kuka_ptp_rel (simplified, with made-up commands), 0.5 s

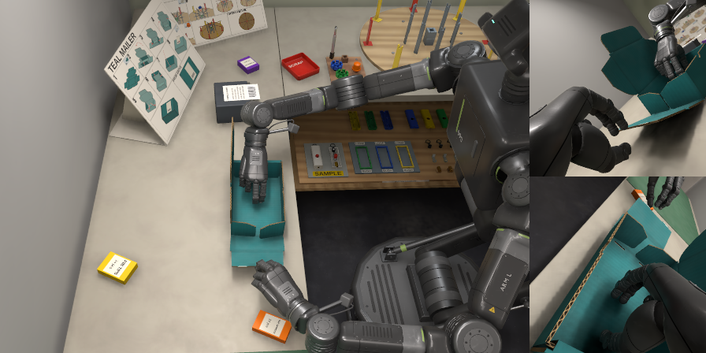R joints 67 15 -47 56 78 -78 -63, 605 -64 778, 5 0 -100, 4 100 1, 44, tips 15 17 124, 23 76 125, 6 77 126, -10 40 66, -21 39 60. L joints 43 46 -34 72 134 -48 -84, 601 241 823, 39 -58 -71, -40 59 -70, 16, tips 15 -32 124, 24 -62 125, 6 -62 125, -10 -40 66, -22 -39 59. Torso joints 214. Base. Camera 664 887 1922, -5 -66 -75, -100 5 2

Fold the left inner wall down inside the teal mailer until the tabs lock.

R: PTP_REL {A1 -0.10, A2 -0.06, A3 0.00, A4 -0.26, A5 0.03, A6 0.10, A7 -0.23}
R: GRIP(40.3)
L: PTP_REL {A1 -2.88, A2 -6.12, A3 2.26, A4 -4.51, A5 3.39, A6 -1.06, A7 -8.93}
L: GRIP(21.4)
L: SET_thumb({thumb_x 0.1, thumb_y 3.2, thumb_z 0.0})
L: SET_index({index_x -0.6, index_y -1.7, index_z 0.0})
L: SET_middle({middle_x 0.0, middle_y -3.1, middle_z 0.0})
SET_torso({t1 1.1})
SET_base({forward -0.1, left 0.1, turn_left 0.06})
